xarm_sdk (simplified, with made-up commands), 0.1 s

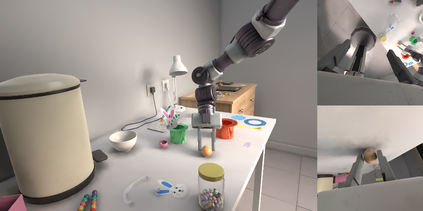R 266 -448 17, 11 61 -78, -98 19 0, 37. L 373 -58 500, 0 0 -100, 0 -100 0, 104. Camera 396 190 373, 5 -96 -26, -100 -4 -7
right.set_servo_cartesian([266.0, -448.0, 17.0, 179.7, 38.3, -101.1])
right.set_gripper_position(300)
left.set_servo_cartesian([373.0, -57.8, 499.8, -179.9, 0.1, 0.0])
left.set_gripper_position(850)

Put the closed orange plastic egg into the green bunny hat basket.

right.set_servo_cartesian([266.1, -448.1, 17.2, 179.8, 38.3, -101.0])
right.set_gripper_position(260)
